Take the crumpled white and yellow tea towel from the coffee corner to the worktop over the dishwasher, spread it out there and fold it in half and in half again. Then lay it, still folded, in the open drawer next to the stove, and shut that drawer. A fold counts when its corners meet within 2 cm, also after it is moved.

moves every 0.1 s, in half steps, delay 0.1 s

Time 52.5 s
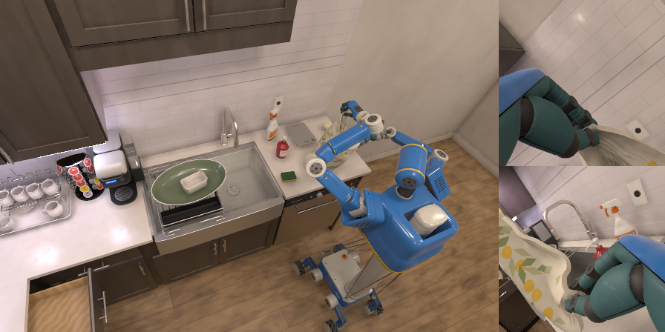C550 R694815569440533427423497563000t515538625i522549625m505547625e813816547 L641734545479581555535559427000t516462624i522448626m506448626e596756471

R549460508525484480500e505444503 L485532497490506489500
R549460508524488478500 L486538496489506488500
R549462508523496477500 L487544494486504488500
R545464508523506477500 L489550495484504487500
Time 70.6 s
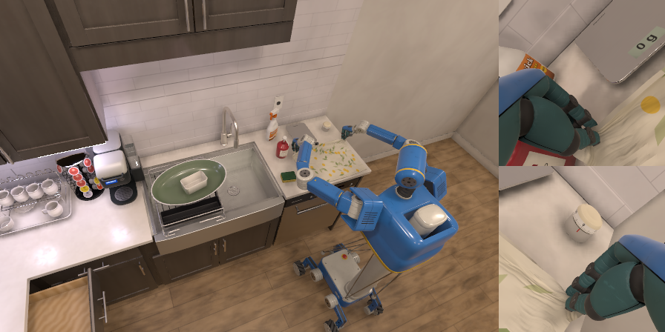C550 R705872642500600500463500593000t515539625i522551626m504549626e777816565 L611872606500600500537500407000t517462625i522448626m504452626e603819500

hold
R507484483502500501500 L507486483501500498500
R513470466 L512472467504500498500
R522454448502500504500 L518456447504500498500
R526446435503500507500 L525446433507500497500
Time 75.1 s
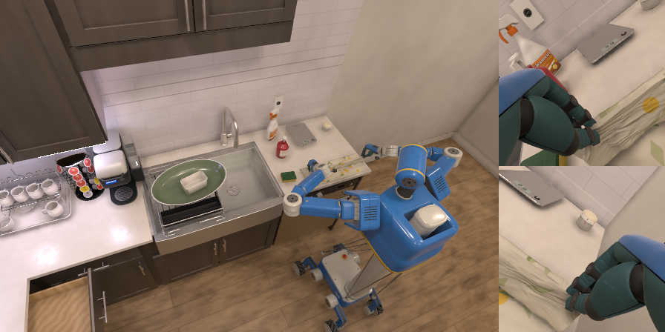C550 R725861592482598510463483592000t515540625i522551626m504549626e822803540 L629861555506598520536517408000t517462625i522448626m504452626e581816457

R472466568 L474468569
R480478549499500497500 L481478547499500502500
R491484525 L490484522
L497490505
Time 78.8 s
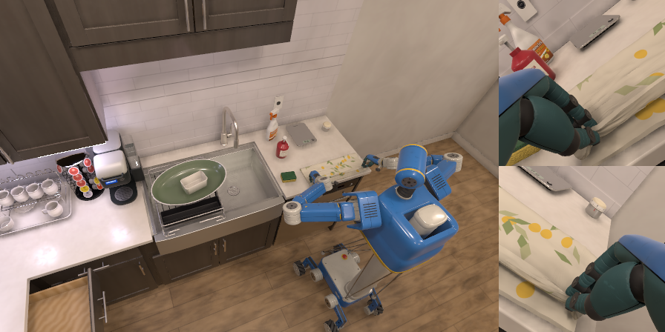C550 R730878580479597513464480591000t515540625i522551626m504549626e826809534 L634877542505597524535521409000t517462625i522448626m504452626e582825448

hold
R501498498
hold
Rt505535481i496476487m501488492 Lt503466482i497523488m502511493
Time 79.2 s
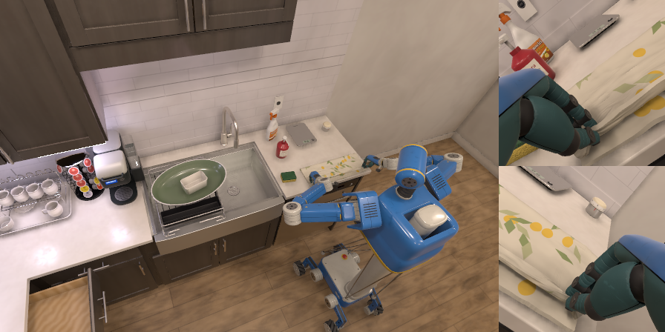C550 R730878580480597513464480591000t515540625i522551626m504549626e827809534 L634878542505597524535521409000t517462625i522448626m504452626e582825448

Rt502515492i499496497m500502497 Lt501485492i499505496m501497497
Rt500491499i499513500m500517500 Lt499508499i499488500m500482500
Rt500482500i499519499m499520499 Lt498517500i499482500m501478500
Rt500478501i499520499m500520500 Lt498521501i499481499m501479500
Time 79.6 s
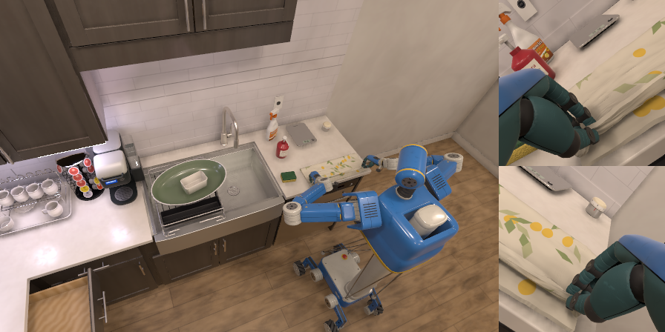C550 R730878580479597513464480591000t515541623i522555626m504554625e827809534 L634878542505597524535521409000t517460623i522444626m504448624e582825448

Rt500486501i499513500m500511500 Lt499514501i500488499m501489500
Rt500495500i500504500m500504500 Lt500505500i500497499
Ri500499500 Li500501500m500500501
Rt500501500m500499500 Lt500499500
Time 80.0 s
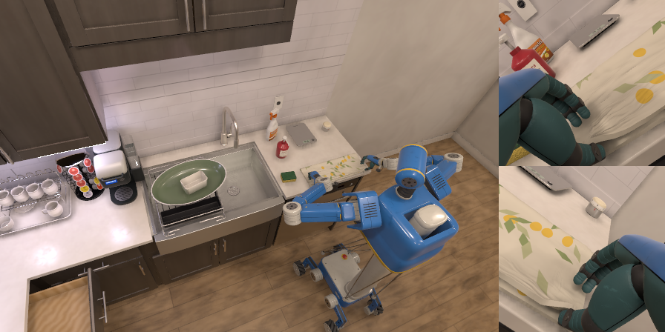C550 R730878580480597513464480591037t515521624i521573625m504572625e827809534 L634878542505597524535521409036t515479624i521427625m504428625e582825448

hold
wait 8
R501486496502494501500 L502488494
R503476492502488501500 L505476489
R504466491500482500500 L505466484
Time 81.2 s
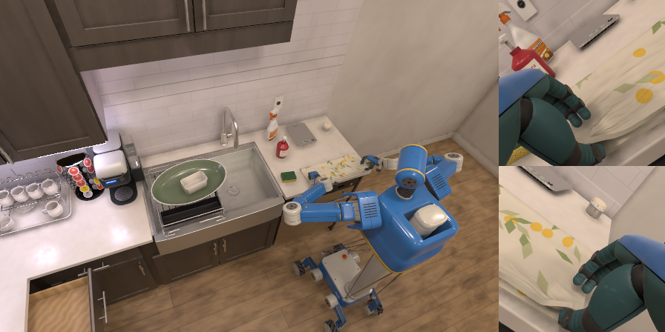C550 R730877580479597513463480591035t515522624i521572625m504571625e827808533 L634877542505597524535521409034t515478624i521429625m504429625e582825448

R505462489500478500500 L505462484
R505460489500478500500 L505462484
R505462489500478500500 L505462484
R504468491500482500500 L506466487e498498492
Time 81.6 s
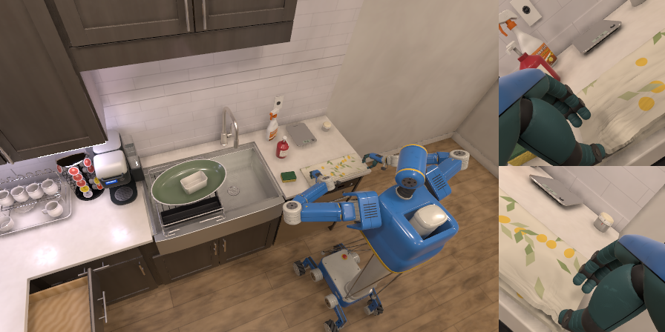C550 R731870578477597511451479584035t515522624i521572625m504571625e829798530 L635870539505597524535521409034t515478624i521429625m504429625e581821447

R503472492500484500500 L504472491e503520488
R502482494 L503484492e505524492
hold
hold
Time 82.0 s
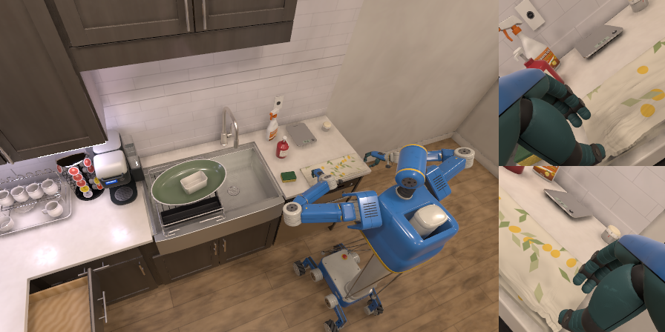C550 R731865577477597508442479579035t515522624i521572625m504571625e830791528 L636865537505597524535521409034t515478624i521429625m504429625e581823445

hold
hold
hold
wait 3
R488496492501496498500t500496500i500504500m500504500 L495496504500506500500t500504500i500496500m500496500
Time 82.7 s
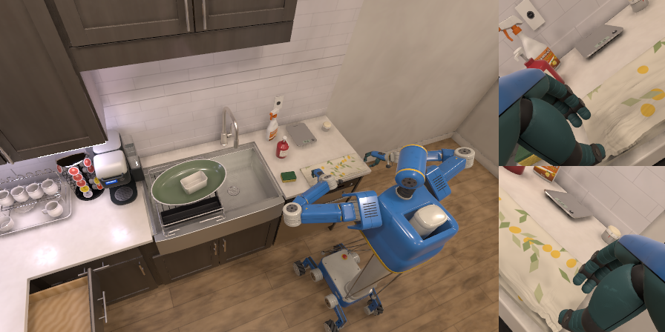C550 R731865577477597508442479579035t515522624i521572625m504571625e830791528 L636865537505597524535521409034t515478624i521429625m504429625e581823445

R474494488501490496500 L488494511499514502500
R456492483500484493500 L478492519497524505500
R443488482499480490500 L472492525494530506500
R435488479499476487500 L467490529494534506500
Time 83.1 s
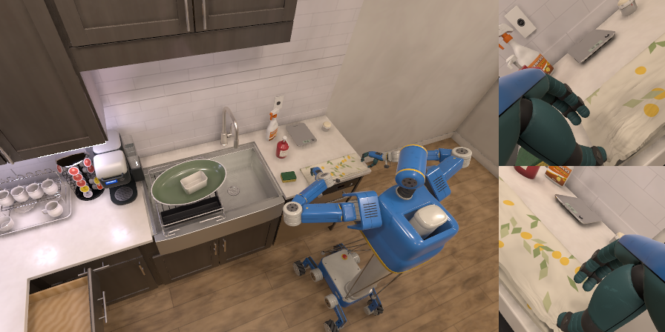C550 R725865574479598506435482574042t515519624i521575625m504575625e828794531 L633865540506597522524520405042t515482624i521425625m504425626e580819444

R433488478499476487500 L467488529496536507500
R433486478499476487500 L467488529496536507500
R434486476499476487500e447522559 L467488529496536507500
R434486476500476488500 L469488530494536506500
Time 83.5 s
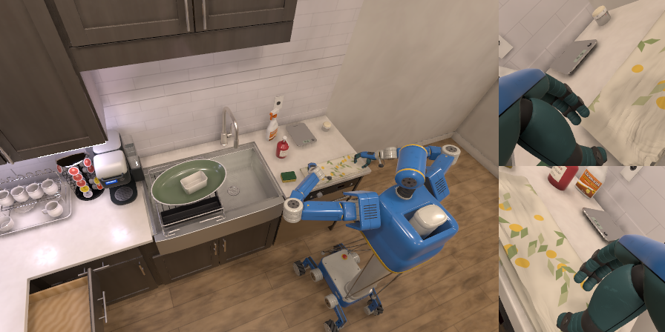C550 R712863570488599503422489562042t515518624i521576625m504575625e820802542 L627863546506599516499516401042t515482624i521425625m504425626e579811443

R432488477499476490500 L470490528496536507500
R430490476499474490500 L472492527496536507500
R428492474499474490500 L475494527497536505500
R423496471499472490500 L478494526497536505500
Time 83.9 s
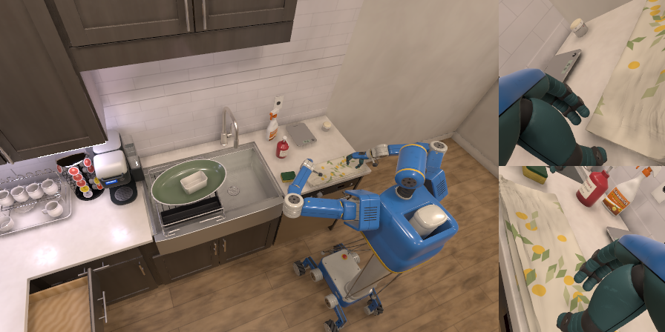C550 R698861566495600501412496547042t515518624i521576625m504575625e808806553 L621862552505599511474512404042t515482624i521425625m504425626e579806447

R422498470500470493500 L482498524498536503500
R417500470500468493500 L487500523498538503500
R415502468500468493500e405508536 L491500521498538503500
R409504467501468496500 L495502518501538503500
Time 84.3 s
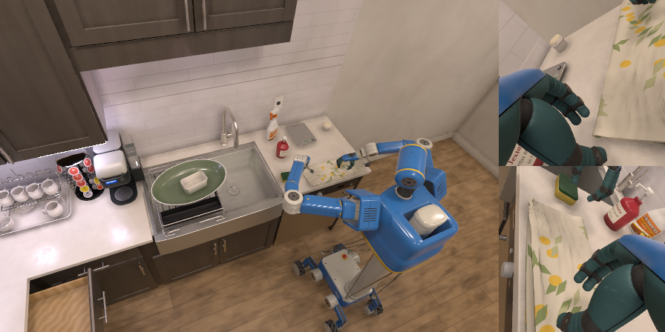C550 R682861560501600500404501528042t515518624i521576625m504575625e790810562 L617862557505600507450509414042t515482624i521425625m504425626e579808454

R409506464501466496500 L496504517502538501500
R407508463499466497500 L497506515500536500500e510518543
R404508464499464497500 L499508516499538502500e514520545
R404508464499464497500 L501506517501538503500e516522549
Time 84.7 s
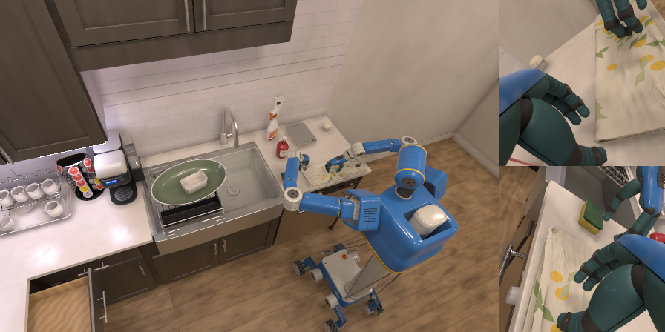C550 R663863553505600500400505504042t515518624i521576625m504575625e770812567 L616863561507600506430509430042t515482624i521425625m504425626e581812461

R406508465501464496500 L502508518502538501500e519524551
R410508465501466496500 L502506516500536500500
R417508467501468498500 L503504514500534500500
R435506472500474500500 L502502511500526500500
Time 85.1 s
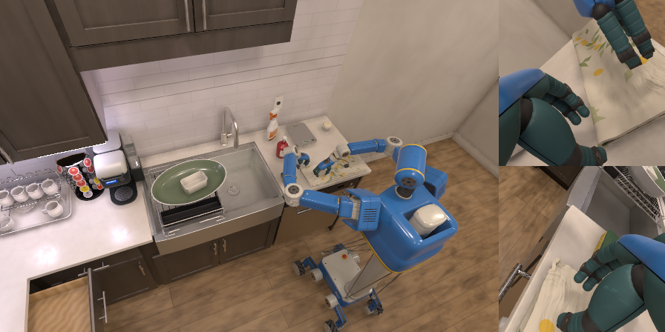C550 R644865547508600502403509479042t515518624i521576625m504575625e747813566 L616865564508600504414509450042t515482624i521425625m504425626e584816471

R455502480500480500500 L502502508500518500500
R478498490
hold
hold
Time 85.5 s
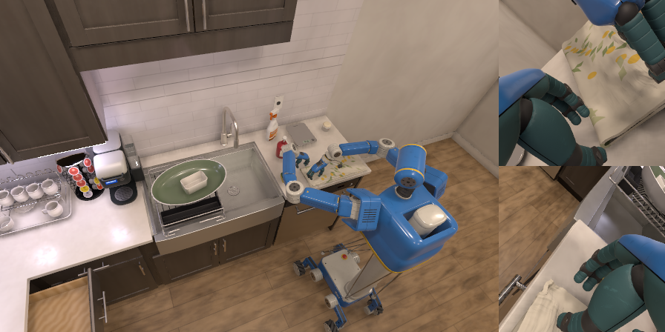C550 R635867543509600503406509468042t515518624i521576625m504575625e735814563 L615866566509600503409509460042t515482624i521425625m504425626e587818476

L504496498
hold
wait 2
R504498501 L503498499
hold
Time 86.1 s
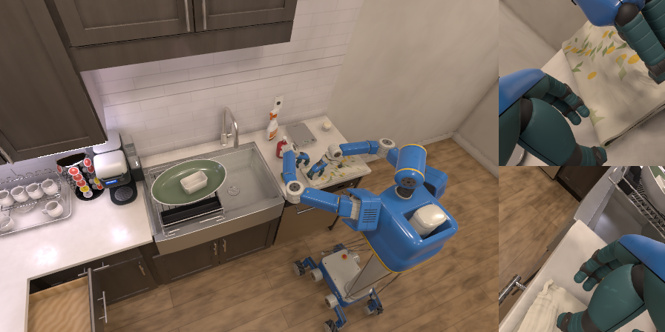C550 R635866543508600503406509468042t515518624i521576625m504575625e735814563 L616866566509600503409509460042t515482624i521425625m504425626e587818476

hold
hold
R494518494500498500500 L514516504502502501500
R486538488 L522536510
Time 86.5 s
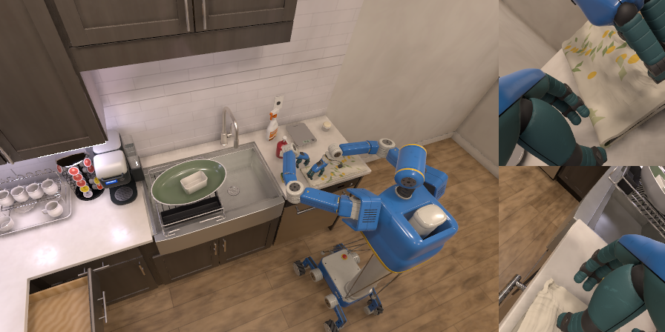C550 R636867543508600503406509468042t515518624i521576625m504575625e735814563 L616866566509600503409509460042t515482624i521425625m504425626e587818476

R482552488500498500500 L526552512
R484552492502498501500 L524552511
R490548493 L517546507
R497538493 L509538501
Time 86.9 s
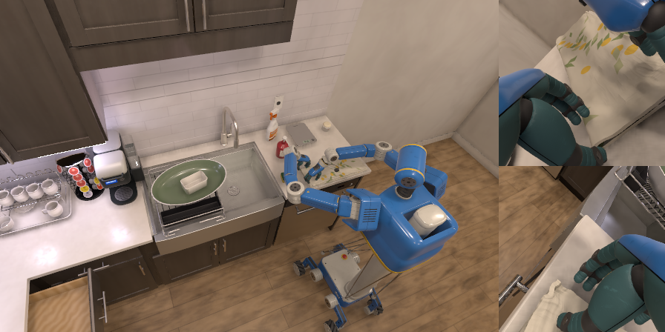C550 R632876542509600503406509467042t515518624i521576625m504575625e732820560 L620876568508600504408509461042t515482624i521425625m504425626e589823479

R502520497 L506520499
R504506498
hold
hold
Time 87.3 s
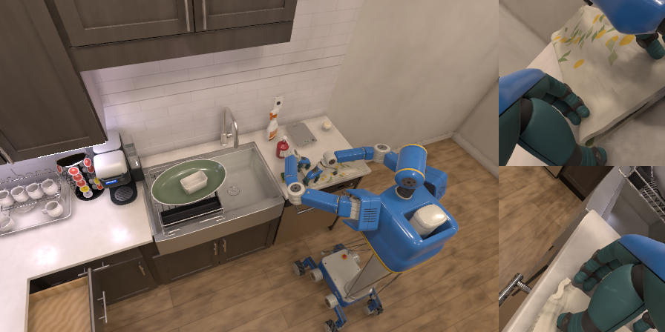C550 R631881541508600503406509467042t515518624i521575625m504575625e731822559 L621880569508600504408509461042t515482624i521425625m504425625e591825480

R507504500t500506500i501496500m500495500 L503502499t500494501i500504501m500505500
R509504501 L507504500t500494500
R511504502i500496500m500495500 L509504501i500504500m500505500e501496506
R511504502t500505500i500496500m500495500e505496503 L511504502t501493500i500507500m500505500
R511504505i500496500m500495500 L509504504t501494500i500506500m500505500
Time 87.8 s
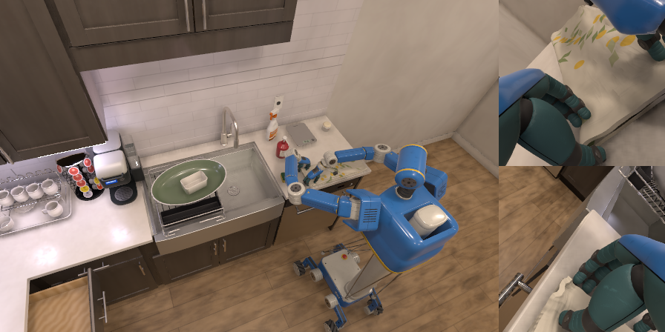C550 R632881541508600503406508467035t514522624i521573625m504571625e731823559 L621880569508600504408509461036t514480625i521429626m504429625e591825480

R511504505t501504500i500496500m500495500 L509504501i500505500m500505500
R511504505t501504500i500496500m500495500 L509504501t500494500i500507500m500505500
R512504503t501504500i500496500m500495500 L509504501t500494500i500506500m500505500
R512504503i500495500m500495500 L508506503t500493500i500506500m500505500
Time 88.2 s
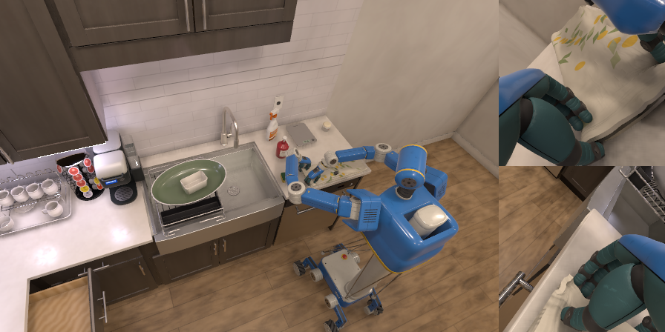C550 R633881542508600503406508467026t515527624i521570625m504565625e733822560 L623880569508600504409509461026t515476625i521435626m504435625e591825481

R512504503t500503500i500495500m500494500 L508506503t500494499i500507499m500505500
R512504503t500503500i500495500m500494499 L509506501t500493499i500507499m500505500
R512504503i500495500m500494500 L507506500i500506500m500505500
R509504504t501497501i500495500m500494500 L506506502t500495500i500505500m500505500
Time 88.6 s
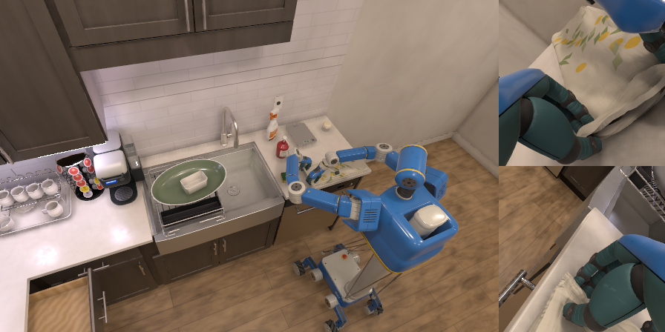C550 R635881542508600503406509467016t514532624i521565625m504560626e734822560 L624880570509600504409509461012t515469624i521442625m504441625e591825481

R509506504i500495500m500494500 L504506501t500496500i500506500m500505500
Ri500494500m500493499 Lt500495500i500506499m500505500
Ri500494500m500493499 L503506499t500493500i500507499m500505500
Ri500494500m500493499 Lt500497499i500502499m500506499
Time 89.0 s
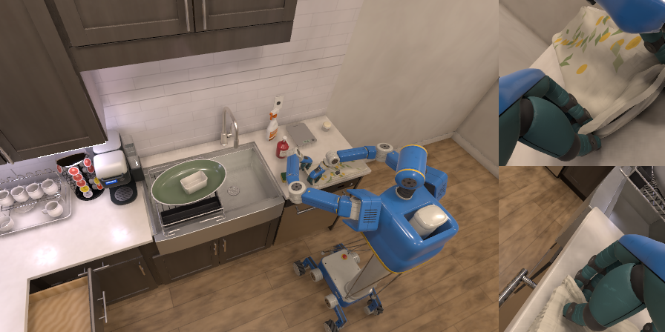C550 R636881542508600503406509467011t514531624i521560626m504554626e735822561 L625880571509600504409510461006t515467625i521447626m504446626e592825482

Ri500493500m500494499 Lm500507499
Ri500493499 Lt500486496i500507497m500504498
Ri500492498 Lt502471490i499517493m501508495
Rt501510498i499493497m501495497 Lt504459481i497525488m501512492
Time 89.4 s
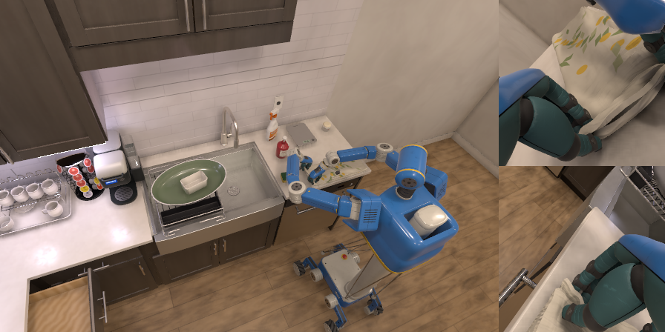C550 R636881542508600503406509467008t514529625i521553626m503550627e735822561 L625880571509600504409510461004t515468625i521448626m504449626e592825482

Rt503524492i498486494m501491495 Lt505457478i498528486m501513492
Rt505537484i497479489m502486492
Rt506539482i498478488m502485492
Rt506539482i498478487
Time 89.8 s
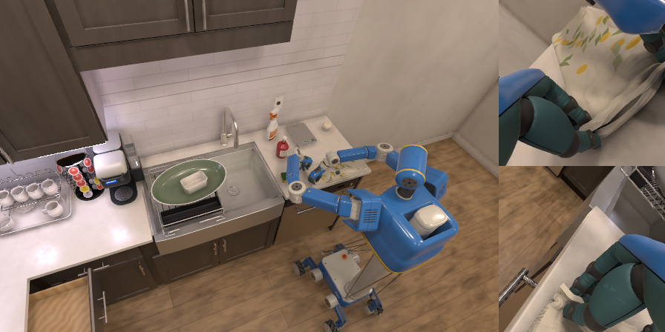C550 R636881543508600504406509467002t514531624i520548624m503548625e735822561 L625880571508600504409509461001t516465625i521449626m505449625e592825482

Ri497477488 Lm500513493
R506498502t506539481i497477487 L503502499
R509488504t506540481i497476487 L508490503
R517474507i496476486 L514476504
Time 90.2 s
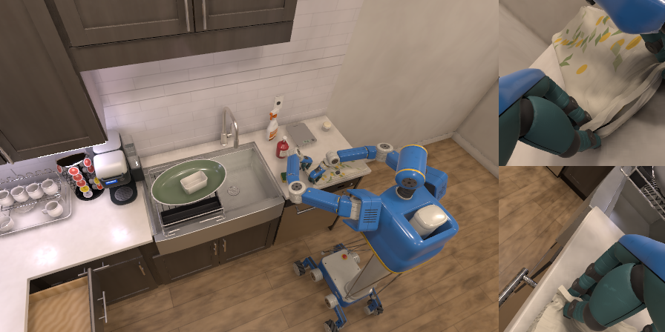C550 R636881543508600504406509467001t514531624i521547624m504547626e735822561 L625880571508600504409509461001t516465625i521449626m506449625e592825482

R522460507t506541480 L520462506
R524456506 L523456505
R519462503 L521462504
R513474502 L513474502
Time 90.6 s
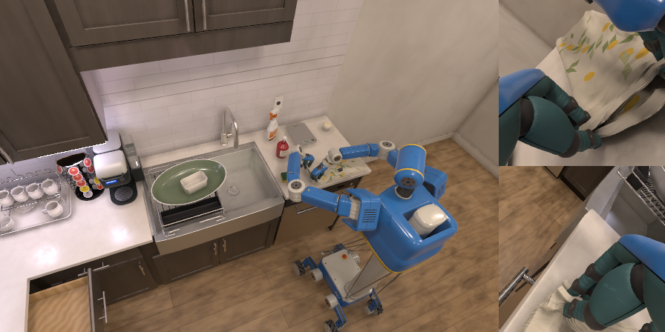C550 R639875544508600503406509467000t514532624i521547624m504547626e739819563 L628875572508600504409509461001t516465625i521449626m506450625e591823483

hold
hold
L503498499
hold
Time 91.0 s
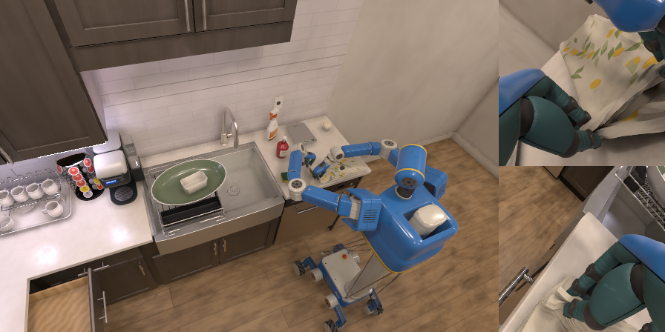C550 R640872545508600503406509467000t514532624i522547624m504547626e740817564 L629872572508600504409509461001t516465625i521449626m506450625e591821483

R504496498
hold
L504496498
R504496498
L504496498
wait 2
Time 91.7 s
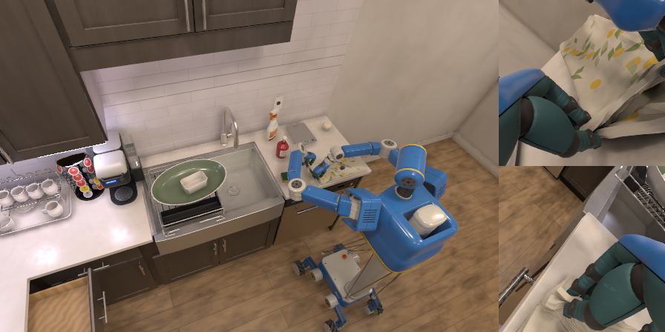C550 R641872544508600503406509467000t514532624i522547624m504547626e740817564 L630872572508600504409509461001t516465625i521449626m506450625e591821483

hold
R489508495499500497500 L495496497
R475520491502500494500 L487496494
R468524486503500492500 L482496491
R470522487503500495500 L482496491
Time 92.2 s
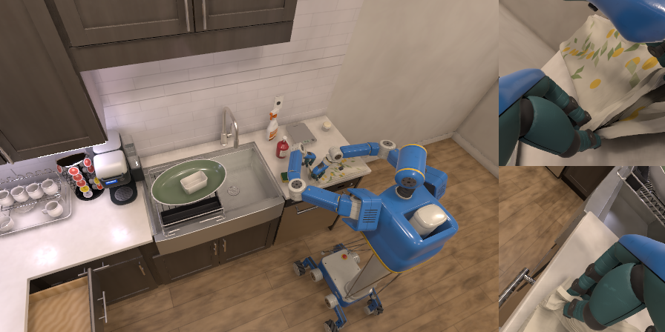C550 R638874544510599503406511467000t514532624i522547624m504547626e737818562 L629871572508600504408509461001t516465625i521449626m506450625e591821483

R481512492502500497500 L490494493
hold
hold
hold
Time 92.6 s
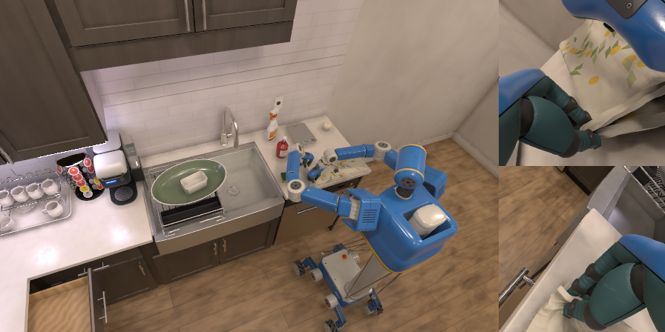C550 R634877542514599505407515467000t514532624i522547624m504547626e731819560 L626871571508600504409509461001t516465625i521449626m506449625e590821481

hold
hold
R501498498
hold
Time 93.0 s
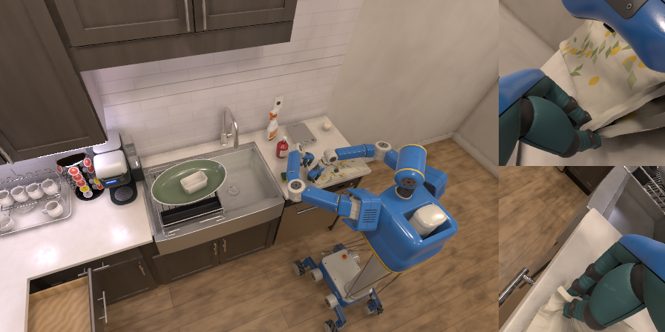C550 R634877542514599505407514467000t514532624i522547624m504547626e731819560 L626871571508600504409509461001t516465625i521449626m506450625e590821481

hold
R503498499
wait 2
Rt505536484i497481489m501491493
Rt503516494i499504500m500508499
Rt501491500i500524502m499526501
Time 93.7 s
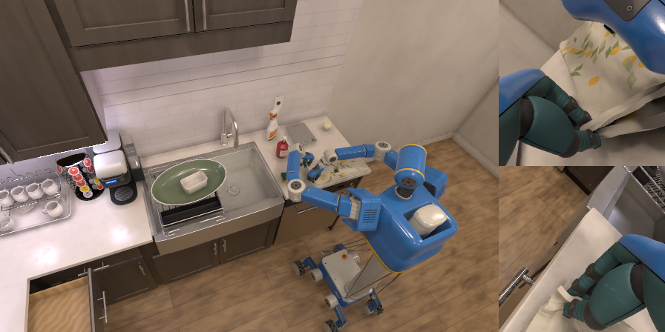C550 R634877543514599505407514467000t514532624i521547624m505547626e731819560 L626871571508600504409509461001t516465625i521449626m506449625e590821481

Rt501480500i500532501m498527500
Rt500474501i499529499m498522499
Rt500484501i500516499m500513499
Rt500495500i500505499
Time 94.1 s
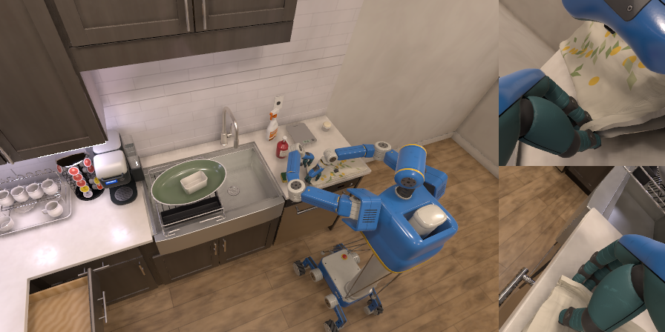C550 R634877543514599505407514467042t515518624i521576626m504574626e731819560 L626871571508600504409509461001t516465625i521449626m506450625e590821481

hold
Ri500499500
hold
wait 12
R498490499502500494500
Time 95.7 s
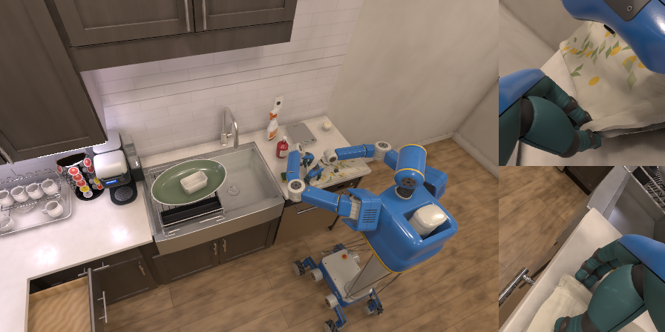C550 R634877543514599505407514467052t515513624i521580625m504580625e731819560 L626871571508600504409509461001t516465625i521449626m506450625e590821482

R493484500505500489500
R488478500505500484500
R488478500507500483500
R490476501505500484500
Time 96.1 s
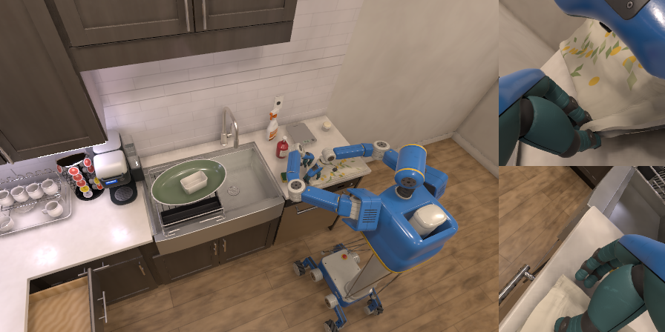C550 R633875543520598507408521467052t515513624i521580625m504580625e726816559 L626871571508600504409509461001t516465625i521449626m506450625e590821482

R493480500506500487500
R496486499503500492500
hold
hold
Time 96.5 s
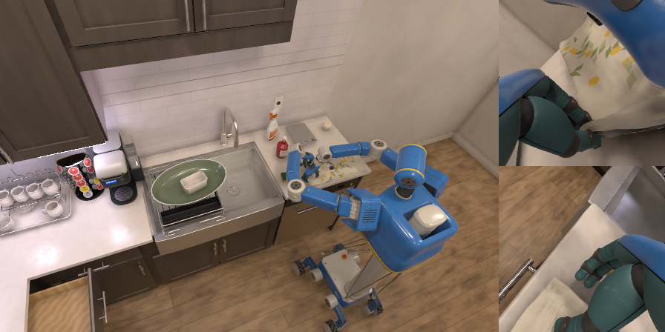C550 R631871543529595510410531468052t515513624i521580625m504580625e719811556 L626871571508600504409509461001t516465625i521449626m506449625e590821482

hold
R506508499e500498500
R504520498501500503500e503508499
R504526498499500504500e503516499
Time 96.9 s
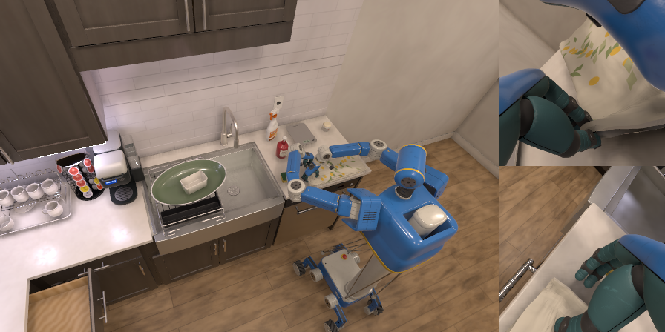C550 R631872543529595510410531468052t515513624i521580625m504580625e719811556 L626871571508600504409509461001t516465625i521449626m506450625e590821482

R502526497
R504524498498500503500
R504522498
hold
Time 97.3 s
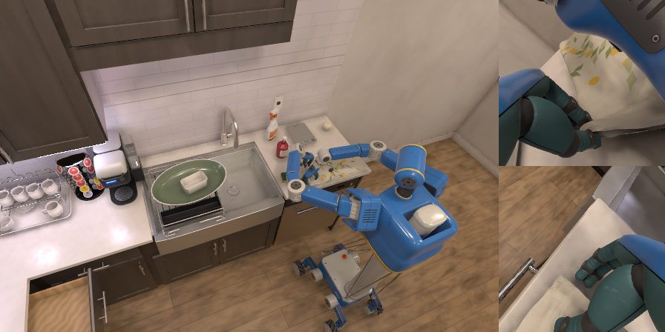C550 R631878543527596509410529468052t515513624i521580625m504580625e720814556 L626871571508600504409509461001t516465625i521449626m506450625e590821482

R504502498
hold
hold
R506502499t500505500i500495500m500495500
R509502501
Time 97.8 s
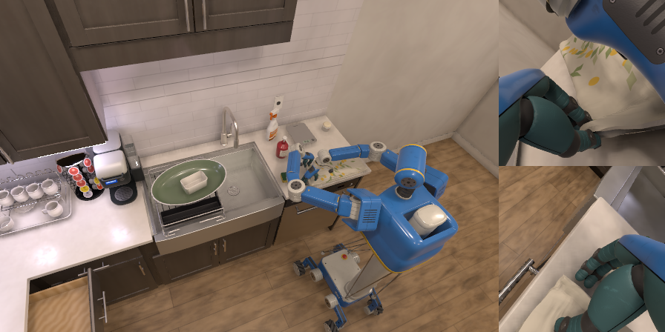C550 R631879543526596509409528468052t515513624i521580625m504580625e721815556 L626871571508600504409509461001t516465625i521449626m506449625e590821482

R511504502t500505500m500495500
R512502503t500504500i500496500m500495500
R512502503t500504500i500496500m500495500
R514504504t500504500m500495500
